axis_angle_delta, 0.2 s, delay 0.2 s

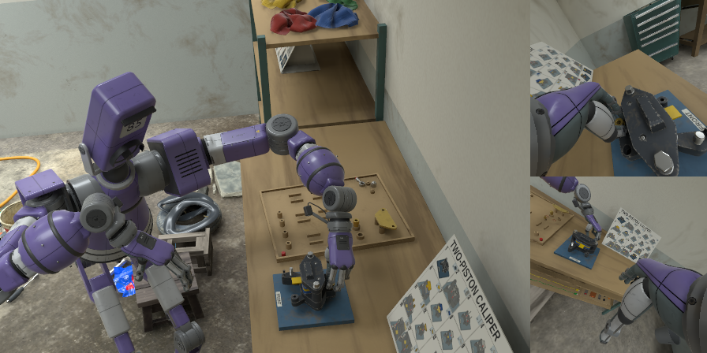R 482 -54 1089, 0 1 -100, 67 74 1, 96, tips 15 -12 123, 21 106 124, 4 106 125, -13 107 122. L 571 355 896, -4 -20 -98, -90 43 -5, 10, tips 16 -33 124, 24 -57 125, 5 -60 125, -10 -43 56. Base. Camera 1479 -371 2014, -71 43 -55, 56 83 -7

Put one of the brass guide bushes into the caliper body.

right position: 0.0 0.0 0.0
left position: -0.1 0.0 0.0; gripper: 0.9; thumb: 0.0 0.1 0.0; index: 0.0 0.0 0.0; middle: 0.0 0.0 0.0; ring: 0.0 0.1 0.1
base: 0.0 0.0 0.0
